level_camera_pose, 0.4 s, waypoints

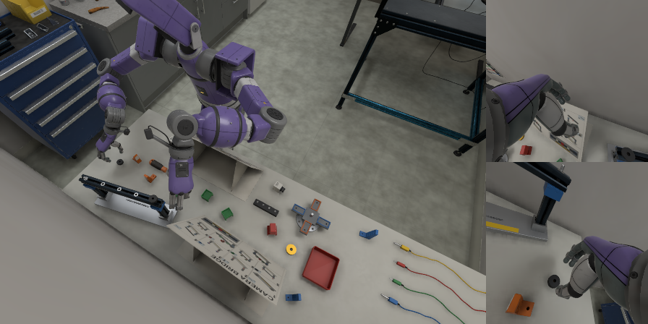R -619 988 635, 0 100 0, -75 0 -66, 51, tips 14 14 124, 24 80 126, 6 80 126, -10 40 66. L -202 663 289, -30 95 -5, -23 -2 97, 54, tips 15 -12 124, 23 -81 125, 7 -81 125, -10 -40 66. Base. Camera 1063, 1 85 52, 100 -1 0
R345747409500600500425500434051t500500500i500500500m500500500r500500500 L450666322470595495477498597054t500500500i500500500m500500500r500500500 B500500500

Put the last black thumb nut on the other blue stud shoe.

R345751409500600500425500434045t500502500i500497500m500497500
